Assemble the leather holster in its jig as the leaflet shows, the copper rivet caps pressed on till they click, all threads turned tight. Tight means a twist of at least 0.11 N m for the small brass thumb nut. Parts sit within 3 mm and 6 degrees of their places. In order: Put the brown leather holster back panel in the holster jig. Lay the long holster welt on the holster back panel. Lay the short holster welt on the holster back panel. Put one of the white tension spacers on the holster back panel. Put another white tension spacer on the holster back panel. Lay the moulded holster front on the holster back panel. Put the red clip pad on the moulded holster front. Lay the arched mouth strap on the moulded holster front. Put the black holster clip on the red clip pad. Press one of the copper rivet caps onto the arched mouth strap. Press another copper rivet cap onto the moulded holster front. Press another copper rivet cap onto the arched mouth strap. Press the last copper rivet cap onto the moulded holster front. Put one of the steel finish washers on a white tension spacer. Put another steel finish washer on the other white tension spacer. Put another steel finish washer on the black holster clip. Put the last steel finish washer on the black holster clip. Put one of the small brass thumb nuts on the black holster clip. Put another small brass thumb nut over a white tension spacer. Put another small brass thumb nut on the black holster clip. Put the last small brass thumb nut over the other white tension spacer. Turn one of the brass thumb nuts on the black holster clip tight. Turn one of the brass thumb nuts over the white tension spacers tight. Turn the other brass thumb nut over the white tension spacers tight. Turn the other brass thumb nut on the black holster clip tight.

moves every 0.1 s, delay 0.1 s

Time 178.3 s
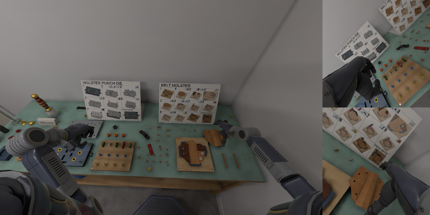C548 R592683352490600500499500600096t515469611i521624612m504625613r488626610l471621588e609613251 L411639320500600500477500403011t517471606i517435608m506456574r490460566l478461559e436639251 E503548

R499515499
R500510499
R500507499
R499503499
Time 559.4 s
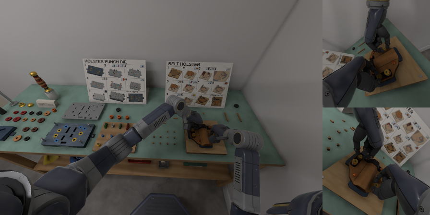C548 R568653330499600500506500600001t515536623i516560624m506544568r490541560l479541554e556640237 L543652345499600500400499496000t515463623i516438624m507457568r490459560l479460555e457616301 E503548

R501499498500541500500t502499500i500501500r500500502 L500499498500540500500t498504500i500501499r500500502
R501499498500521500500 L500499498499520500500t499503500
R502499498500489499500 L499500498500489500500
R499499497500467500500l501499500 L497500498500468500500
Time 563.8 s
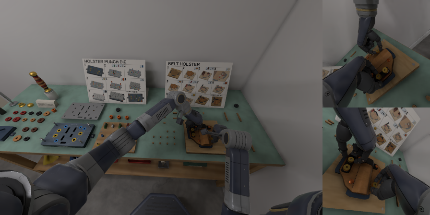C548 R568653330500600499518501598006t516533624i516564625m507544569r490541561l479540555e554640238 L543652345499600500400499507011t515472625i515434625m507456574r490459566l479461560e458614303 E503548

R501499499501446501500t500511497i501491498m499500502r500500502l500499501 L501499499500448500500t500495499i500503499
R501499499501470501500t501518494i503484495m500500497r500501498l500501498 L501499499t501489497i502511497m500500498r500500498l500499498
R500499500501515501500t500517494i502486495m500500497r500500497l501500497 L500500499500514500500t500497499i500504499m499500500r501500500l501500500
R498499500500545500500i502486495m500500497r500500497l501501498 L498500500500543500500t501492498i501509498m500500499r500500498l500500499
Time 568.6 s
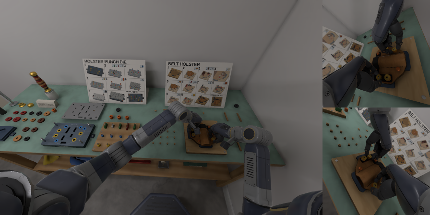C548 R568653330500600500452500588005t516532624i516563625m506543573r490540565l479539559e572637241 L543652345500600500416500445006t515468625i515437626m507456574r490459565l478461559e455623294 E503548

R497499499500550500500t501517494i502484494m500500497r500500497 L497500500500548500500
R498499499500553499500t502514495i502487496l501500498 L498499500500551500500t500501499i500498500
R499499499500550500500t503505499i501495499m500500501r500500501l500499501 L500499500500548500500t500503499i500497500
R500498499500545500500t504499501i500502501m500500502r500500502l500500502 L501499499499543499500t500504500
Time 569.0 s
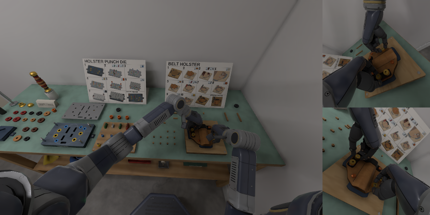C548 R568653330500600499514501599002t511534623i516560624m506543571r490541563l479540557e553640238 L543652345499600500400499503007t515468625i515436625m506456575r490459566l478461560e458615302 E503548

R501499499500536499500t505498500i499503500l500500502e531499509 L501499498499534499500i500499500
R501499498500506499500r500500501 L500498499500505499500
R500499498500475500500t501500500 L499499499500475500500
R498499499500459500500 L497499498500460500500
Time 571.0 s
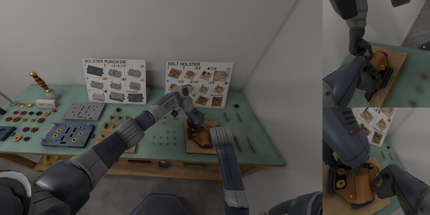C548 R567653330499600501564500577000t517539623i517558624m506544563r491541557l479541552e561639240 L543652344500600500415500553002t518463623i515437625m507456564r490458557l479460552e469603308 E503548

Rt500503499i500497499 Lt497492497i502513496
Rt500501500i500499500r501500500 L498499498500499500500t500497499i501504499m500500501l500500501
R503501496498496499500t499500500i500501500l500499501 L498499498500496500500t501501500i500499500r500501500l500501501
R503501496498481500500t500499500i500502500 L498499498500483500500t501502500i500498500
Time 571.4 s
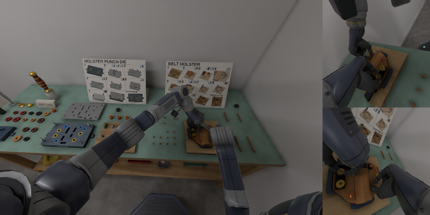C548 R567653330499600501564499577000t517538623i517559624m506545563r490542556l478542551e561639240 L543652344500600500415500553003t518464623i515437625m507455563r490457556l478459551e468603307 E503548

R502501496499466500500t499498500i499502500 L499500498500468501500
R502501497500458499500 L499499498500460500500
R502501498500451499500 L500499499500454500500
R502501499500447500500t497500500i499502501m500499511r499499509l501499508 L501499500500450500500t497503501m499501510r500501510l501501508
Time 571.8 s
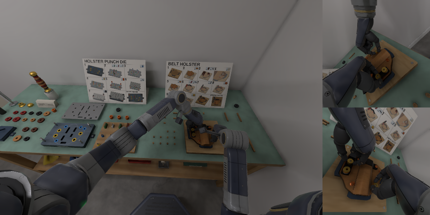C548 R568653330500600499525501597002t518536623i516562624m506545563r491542557l478541552e553640237 L543652344500600500401500513006t518466623i515434625m507455564r490459556l478460552e460614303 E503548

R501500499501446501500t499508498i501495499m500499509r499499507l501499506e565490507 L501499499500449500500t497496499i501508498m499501509r500501508l501501507
R502499499501456501500t499514495i502488496m500500503r499500502l501500502 L501499499500459499500t499488497i502514496m500500503r500500503l501500502
R502499499501495500500t499516495i502487496m500500497r500500497l501500498 L501499499500496499500t499501501i500498501m500500503r500500502l500500502
R501500501501533500500t496514495i501489496r500500497l501500498 L500500499500532500500t501497499i500502499m500500502l500500501
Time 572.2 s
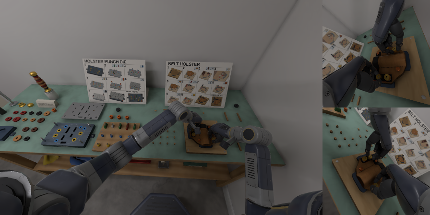C548 R568653329500600499453501588000t521538623i517560624m507544571r490541563l479540557e574636240 L543652345500600500416500445003t515465623i516438624m506457572r490460564l479461558e456623294 E503548

R500499501500549500500t496512496m500500497r500500497l500500498 L498500500500548501500t502489496i501508497m500500499r500500499l500499499
R502499500500553499500t497512496i501490497m500500497l500500498 L498500501500552500500t501484494i502515495m500500497l501500497
R504500500500550499500m500500497r500501497l500500498 L500500500500549500500t500488496i503517495m500500497r500500497l501499497
R505500498499546499500t498504498i501493498m500500497l500501498 L501499499500544500500t498489496m500500497r500500497l501499498
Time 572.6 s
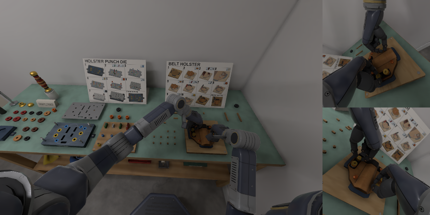C548 R567653330499600500514500599000t519544621i517556623m507544566r490541559l479540554e554640238 L543652345500600500400500503002t517463623i515436625m506457571r490460563l479460557e459615302 E503548

R505500497500540499500t497501499i500497499r500501498l500501498 L500499497499538500500t499491497i503517494m500500497l500500498
R506500497500524499500t497500500i499499500m500501498 L500499496499522500500m500500497r500500497l500500498
Rt497499501i499502501r500501499l500501499 Lm500500497l500500498
Rt497499501i498503501m500501501r500501501l500501500 L498499496500502500500m500500497r500499497l500499498
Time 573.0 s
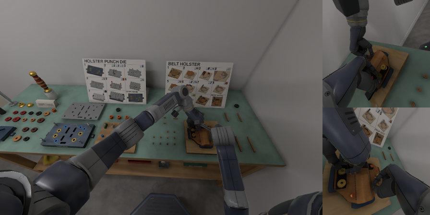C548 R567653330499600501563500578000t518542622i517555623m507544563r490542557l478541552e561639240 L543652345500600500415500552000t517462623i515437624m507457567r490460560l479460554e468603307 E503548

Rt497498501i498504501m500500503r500500502l500500502 L498499496
Rt497497501i499504501m500499504r500499503l501499503 Lm500499498l500499498
Rt498498501i499503501m500500502l500499501 Lt499493498i502511497l500500499
R503502496499499499500t499501500i500499500m500500499r500500499l500500499 L498499496499500501500t500498499i501503499m500500501l500500501
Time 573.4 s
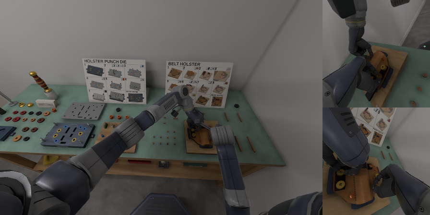C548 R567652330499600501564500577000t518540623i516558624m507544566r490542559l478541553e562639240 L543652345501600501415500553001t516463623i515438624m507456564r491459557l479459552e469603308 E503548

R503503496499494499500t500501499i500499500 L498499497499495501500t500501500i500499500r500500501
R502503496498480500500t500500499i500502500m500500498 L498500497499480501500
R502503496498466500500t499498499i500504500r500501499l500501499 L499500497500467500500
R502503497499457499500t498497500 L499499497500459500500i500501500e472529484
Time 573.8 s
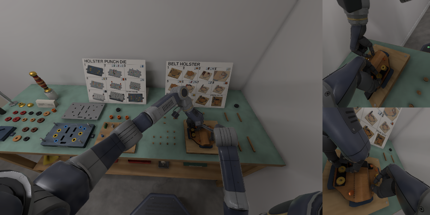C548 R567652330499600500552500585000t520540623i517559624m507544565r490542558l478541553e557639238 L543652345500600500409500541003t516464623i515435625m507456565r491459558l478459553e465606306 E503548

R502502498500451499500 L500499498500453500500
R502501499501447500500t494496502i498503501m499499510r500498509l501498508 L501500498500451500500t500499500i500502500m500500509r499501508l501502506
R501500499501447501500t496505499i499496499m499499508r500498507l501498506 L501500499500451500500t501492498i502509498m500500506r499501505l501501505
R501499499501458501500t498513496i501488497m500500503r499500502l501499502 L501499499500460499500t502485495i503515495m500499501r500499501l500500501
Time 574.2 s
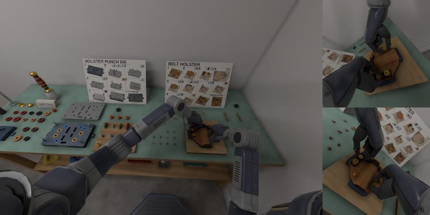C548 R568653330500600499484501599002t519536623i516563624m507544566r491541559l478541554e561639239 L543652345500600500403500474004t515465623i515435625m507457567r490459560l479460554e455619299 E503548

R501499500501496500500t498516494i502486495m500500497r500500497 L501499498500497499500t502484495m500500497r500500497l500500498
R501500500500533500500t498516494i502488496r500500497l501500498 L501500498500533500500t504483494i501512496m500500497r500500497l501500498
R501499500500548500500t496514495m500500497r500500497l500501498 L500500499500548501500m500500497r500500497l501499498
R502499500500551499500t497513495m500500497l500501498 L500500498500550500500t503487496i501510497m500500497l501499498
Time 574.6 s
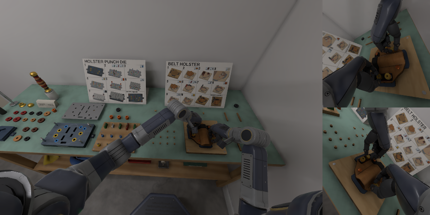C548 R567653330499600499474500597000t520539623i516558623m506543569r490541561l479540556e563639239 L543652345500600500406500465001t514464623i516439624m507456568r490460561l479460555e454620297 E503548

R504499499500549499500i501491497m500500497r500501497l500501498 L501500497500546500500t501490497i502510497m500500497r500499497l500500498
R505499499500545499500t499510496i501493498m500500497r500501497l500501498 L501500497500542500500t499489497i502513496m500500497l500500498
R506499497500540499500t498504499i500496499m500501498l500501498e534499511 L501500496499539500500t498488496i502515495r500499498
R506499497500526498500t498502500i499498500m500501498r499501498l500501498 L500499496499525500500i503515495m500499498l500499499
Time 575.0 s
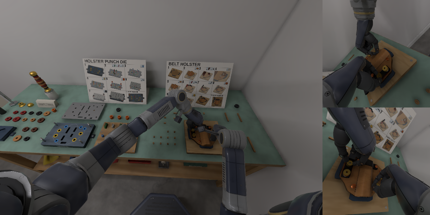C548 R567653330499600500545501589000t518544621i517556623m506543565r490542558l479541553e555640237 L543652345500600500406500534001t518463623i515436625m507456564r490459558l479460553e463608306 E503548

Rt498500500i499500500m500501499 L500499497500509500500t497491496i502512496r500499499l500499499
Rt498500500i499502501 Lt497490496
R505501495499501500500t498499500i499504501m500500501r500500501l501499501 Lr499499499
Rt498498501i498505501m500500503r500500503l501499502 Lt498487495i503515495
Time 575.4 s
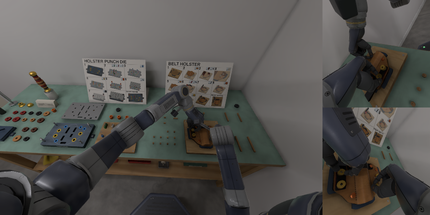C548 R567652330500600501564500577000t517541623i517557624m506544563r490542556l478542551e562639240 L543652344501600500416501554002t517463623i515437625m507455563r490458556l478459551e468602308 E503548

Ri499503501m500500502r500500502l501499502 L499500498t498489496i502512496
R503502496499499499500t499500500i500499500m500500499r500500499l500501500 L499500498500499501500t500496499i501505499r501500500
R503502496499496499500t500501499l500500499 L499500498500496501500t500501500i500499500
R503498497498482500500t500499499i500501500l500500499 L499500498500482501500t500502500i500498500
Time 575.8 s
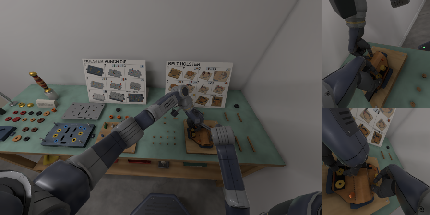C548 R568652330500600501564499577000t518539624i517559624m506544565r490542558l479541553e561639240 L543652344501600500416501554003t517464623i515437625m507455563r490457556l478458551e468602308 E503548

R502493497498465500500t499498500i500503500l500500499 L499500499501466501500
R503490497500455500500t499496500i500504500 L499500499501457500500
R506489498500451500500t499493501m500500502r500499502l500500501e523497504 L499499499500453499500
R511490499500450500500t498492501i499502501m500500506r500500504l500500503e542493511 L500499499500452499500t498502501i500503501m499501512r499502510l501503509
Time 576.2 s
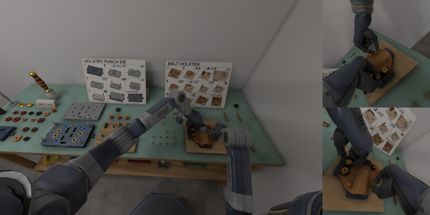C548 R568650329500600499523501597000t518537623i517561624m506544564r490542557l478542551e558639239 L543652345499600500401499512006t517466624i515435625m507455563r491457556l478458551e458613304 E503548

R515494499501449500500i498502501m500499507r500499503l501498505 L501499499500452500500
R518497498501452501500t498496501i498502501m500498505r500499506l500499503 L500499499500458500500i500504500
R520498498500470501500m500499504l501498503 L500499499501493500500t500493498i501507498m500500502r500500502l500499501
R519498498500489501500t499498500r500500504l501499503 L499500499501530500500t500499500i500501500
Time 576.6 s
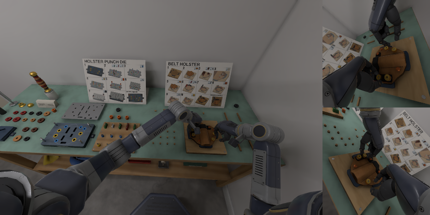C548 R575647329500600500451500587009t516530624i515565625m506543570r490541561l478540556e578635243 L543652344500600499416500445006t515469625i515437626m506456574r490460565l479462560e454622295 E503548

R517499499r500500502 L498500501500546500500
R517499499m500501502l500500502 L498500501500550500500t500502500i500499500
R515500498r500500501 L499499500500549500500t500504500i500497500
R511500498 L499499499500546500500
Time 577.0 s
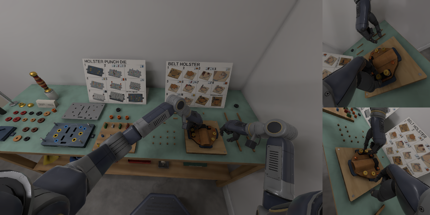C548 R583647329500600500443500582011t515528624i515565626m507543573r490540565l479539559e585632244 L543652345500600500400500500006t515468625i515437626m506457574r490460566l479460559e456615302 E503548

R506499498 L499498498499536499500i500497499
L499498498500503499500i500499500
L498499499500471500500
R498499499 L497499499500457500500i500501500
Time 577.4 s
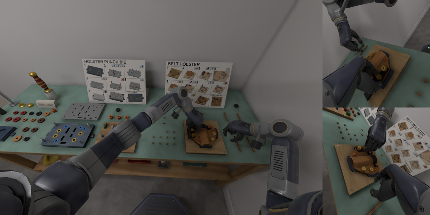C548 R586647329499600500443500582011t515528624i515565625m507543574r490540566l478539559e585632244 L542652344500600500409500541011t515472625i515434625m506457574r490460566l479460559e463606307 E503548

L499498498500452500500
L501499498500451500500t500498500i500502500e490527475
L501500499500451500500t500492498i500507498m500500499r500500499
R500499499 L500499499501463500500t500498500i500502500m500500501r500500501
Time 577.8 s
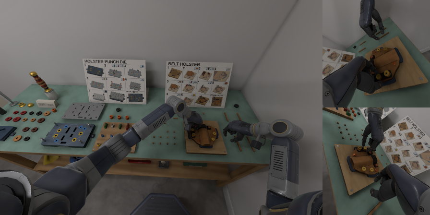C548 R587647329500600500443500582011t515528624i515565625m507543574r490540566l478539559e586632244 L543652344500600499404499472010t515471625i516435625m506457574r490460566l479460559e455619298 E503548

L500499499501500500500t501493498i501506498m500500499r500500499
L499500500500534500500t502487496i502511496m500500497r500500497l500500497
L498500501500548500500t502483494i502516494
L499499500500550500500t500485495i502515495m500500497r500500497
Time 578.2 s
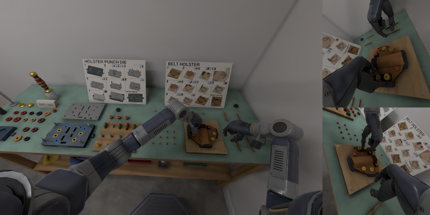C548 R587647329499600500443500582011t515528624i515565625m507543574r490540566l478539559e586632245 L543652344500600500406499466003t516467624i516439624m506457572r490460565l479460558e455620298 E503548

L499499499500549500500t497486495m500500497r500500497l501499498
L499499498500546499500t495488496i502514495m500500497l501499498
L499499496499538499500i503515495m500500497r500500497l500499498
L498498496499521500500t498488496i503517494m500500497l500500498
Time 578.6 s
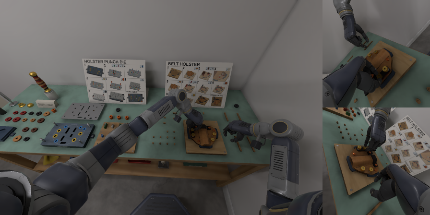C548 R587647328499600500443500582011t515528624i515565625m507543574r490540566l478539559e585632244 L543652345500600501407499537002t517465623i515439625m506457568r490460561l479460555e463607306 E503548

L498498498t497490497i502514495m500500497r500499497l500500498
Lt498488496i503515495m500500497l500499498
Lt498487495i503516494m500499498l500499498
Lm500499498r500499499
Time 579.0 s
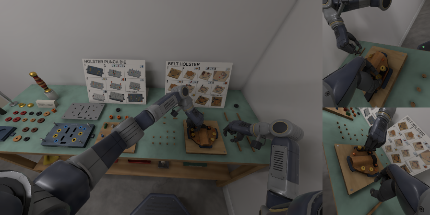C548 R587647329499600500443500582011t515528624i515565625m507543574r490540566l478539559e585632244 L543652344500600500416500554003t517465623i516439625m507456565r490459558l479459552e468602308 E503548

Lt498489496i502514495
L499499498500499500500t499496499i501506498m500501500
L499499499500497500500t500501500i500499500m500501501r500501501l500500501
L498499499500483500500t500502500i500498500
L498500499500466500500
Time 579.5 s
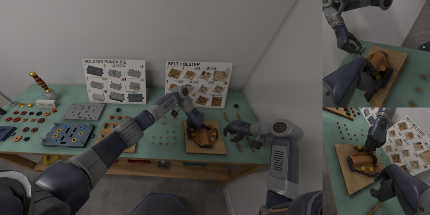C548 R587647329499600500443500582011t515528624i515565625m507543574r490540566l478539559e585632244 L543652344500600500415500552004t517466623i515438625m507456563r490458557l478458551e467603308 E503548

L498499499500457500500
L499499499501453500500
L500499499500451500500t498502501i500499500m500500510r500501508l501502507
L500499498500451499500t499497500i501504499
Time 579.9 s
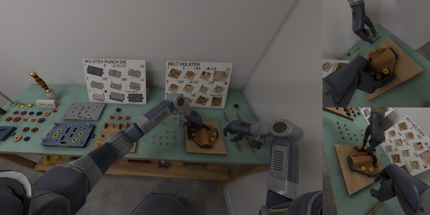C548 R587647329499600500443500582011t515528624i515565625m507543574r490540566l478539559e586632244 L543652345499600500400499494006t517468623i515436625m507456564r490459558l478458552e456616301 E503548

L500499499501458499500t500489497i502511497m500499504r499500503l501501503
L500499499500493500500t499500501i499500501m499499503r499499502l500501502
L500499499500531501500t500499500i499498501
L499500500500547500500t502492498i501506498m499500500r500499500l500500499
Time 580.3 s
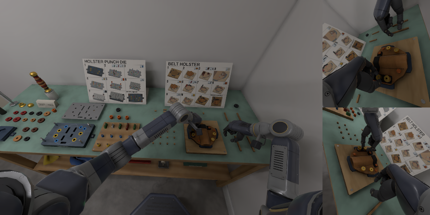C548 R587647329499600500443500582011t515528624i515565625m507543574r490540566l478539559e586632245 L543652345500600500414500449004t514467624i516438625m507456572r490460564l479461558e455622295 E503548

L498500500500549500500t502485495i502513495m500500498r500500498
L499499499500548500500t501489496i502511496
L500499498499546500500t499498499i500504499r500501500l501500500
L499498497499536499500t498506501i500499501m500500502r500500502l500500502
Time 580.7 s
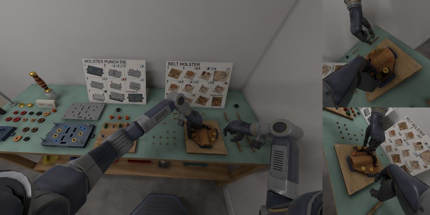C548 R587647329500600500443500582011t515528624i515565625m507543574r490540566l478539559e586632244 L543653345499600501402499518002t517464623i516438624m506456572r490460564l479461557e459611304 E503548

L498498497500504499500t498507501i500497501
L498499498500472500500t498507501l500500502e476521492
L497500499500457500500t499504500r500500501
L499499499500452500500t500501500e482531476
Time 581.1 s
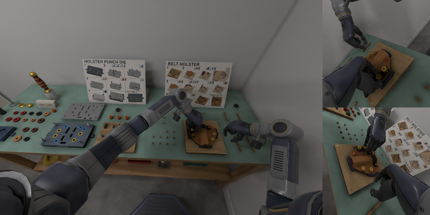C548 R586647329499600500443500582011t515528624i515565625m507543574r490540566l478539559e585632244 L542652344499600500404500527010t515471624i516435625m506456574r490460566l478461559e459609306 E503548

L501499499500451500500t500497500i500502500
L501499498500451500500t501491498i501508498m500500499r500500499l500500499
L500499499501463500500t500499500i500501500m500501500l501500500
L499499499501500500500t500499500i500502500r501500500
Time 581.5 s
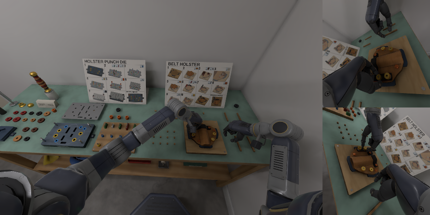C548 R587647329499600500443500582011t515528624i515565625m507543574r490540566l478539559e586632245 L543652344500600499411499455007t515469624i516437625m506456574r490460566l479461560e454621296 E503548

L499500499500535500500t501492498i501508498m500500498r500500498l500500499
L498500501500549500500t501485495i502516494m500500497r500500497l500500497
L499500501500551500500t501484495i502517494m500500497
L499499499500549500500m500500497r500500497l501499497
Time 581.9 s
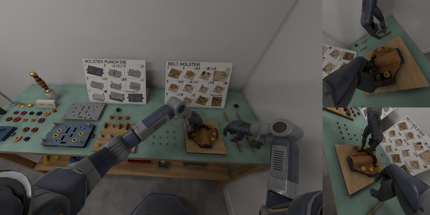C548 R587647329500600500443500582011t515528624i515565625m507543574r490540566l478539559e586632245 L543652344499600500401499486003t517467623i516439625m506456572r490460564l479461558e455617300 E503548

L499499498499547500500m500500497r500500497
L498498496499537499500t499488496i503516494m500500497l501499498
L498498496499519499500t498491497i502514495m500500497r500500497l500500498
Lt497492497i502513495m500500497l500500498
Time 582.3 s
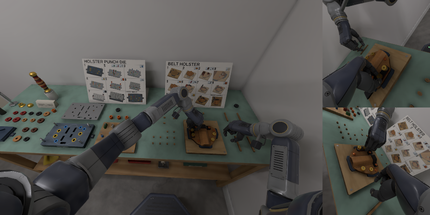C548 R587647328499600500443500582011t515528624i515565625m507543574r490540566l478539559e585632244 L543652345500600500413500549001t517464623i515439625m506456568r490460561l479460555e466603308 E503548

Lt497493498i502512496m500500497r500499497l500500498
L497499496t497494498i502511497m500500497l500499498
hold
Lt499496499i501506498
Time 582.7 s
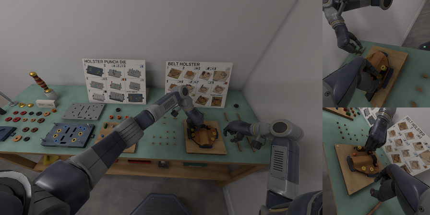C548 R586647328499600500443500582011t515528624i515565625m507543574r490540566l478539559e585632244 L543652345500600500415500553003t516466623i515439625m506456565r490459557l479459552e468602308 E503548

L498499498500500500500t501499500i500501500m500500501r500501501l500501501
L498500498500490500500t501501500i500499500m500500502
L498500499500473500500t501502500i500498500
L498500499500460500500
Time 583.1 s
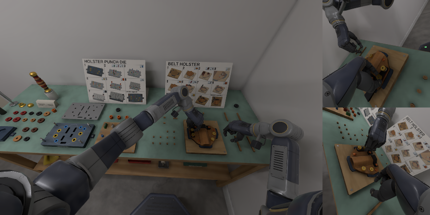C548 R587647329499600500443500582011t515528624i515565625m507543574r490540566l478539559e585632244 L543652344500600500412500547005t516467624i515437626m506456565r491460558l478460552e465604308 E503548

L499499498500453500500
L499498498500450500500t499500501m500500509r500500508l501501507
L500498499500450500500t499497500i500505499m500500508
L501499499500452499500t499501500i500501500m500500507
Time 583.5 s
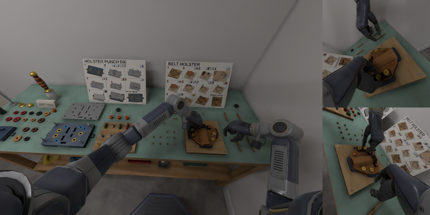C548 R587647329499600500443500582011t515528624i515565625m507543574r490540566l478539559e586632244 L542652344499600500402499481007t516468624i515436625m507457568r491460560l479461554e455618299 E503548

L500499499501481499500t499497499i500504499m500500502
L500499498500522500500t501490497i501509497m500500498r499499498l500500498
L499500500500544501500t501484495i502514495m500500497r500500497
L499500500500549500500t501487496i502511496m500500497r500500497l501500497
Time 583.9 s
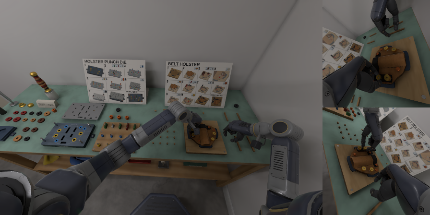C548 R587647329499600500443500582011t515528624i515565625m507543574r490540566l478539559e586632245 L543652345500600500409500459004t515467624i515439625m507457574r490460565l479461559e454621297 E503548

L499499500500549500500t499493498i501507498m500500499r500500499l501500499
L499499499500547500500t497500500i500501500m500500501r500500501l500500501
L499499497499543500500t497503500i500499500m500500502r500500502
L499499496499514500500t499505501i500499500
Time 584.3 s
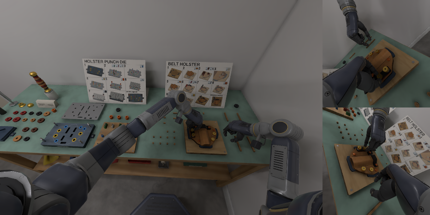C548 R587647329500600500443500582011t515528624i515565625m507543574r490540566l478539559e586632244 L543652345499600501405499530002t516464623i515439625m507457571r490460563l479461557e461609306 E503548

L498499497499479500500l500500501
L496499498500460500500t500501500
L498499498500452499500
L500499498500449499500i499500500m499500501r500500501l500500501e489531473
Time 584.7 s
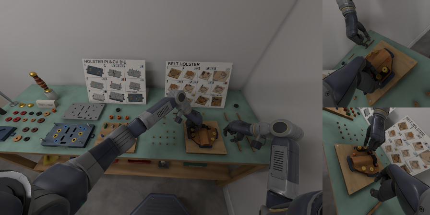C548 R587647329499600500443500582011t515528624i515565625m507543574r490540566l478539559e585632244 L542652345499600500401499515007t515469624i515436625m507457573r490460565l479461559e458612304 E503548

L501499499500450500500t501494499i501505499m499500500l501500500
L501499499500457500500t501488497i502511497m500500497r500499498l500499498
L500499499501492500500t502483495i503516495r500500497l501500497
L499499499500530500500m500500497l501500497
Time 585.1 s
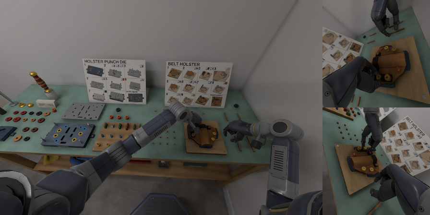C548 R587647329499600500443500582011t515528624i515565625m507543574r490540566l478539559e586632245 L543652344500600499416500445004t515467623i516439625m506457573r490460565l479461558e455623294 E503548

L499499499500548500500t503484495i502515495m500500497r500500497l501500498
L499499499500552500500m500500497l500500498
L500499499500550500500t499486495m500500497r500500497l500500498
L500499498500546500500t496489496i502514495m500500497r499500497l500500498
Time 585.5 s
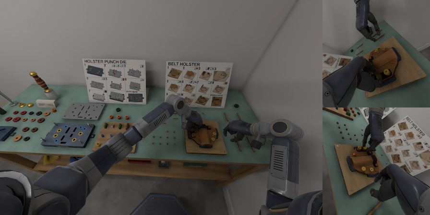C548 R587647329500600500443500582011t515528624i515565625m507543574r490540566l478539559e586632244 L543652345499600500400499502002t519464623i515438625m506456568r491460561l479461555e457615302 E503548

L499499497499539500500t496494498i502508497m500500497l500499498
L498499495499522500500m500500497r500499498l500499498
Li501508497r500499498
L497499495t499492497i502511496m500499498l500499499
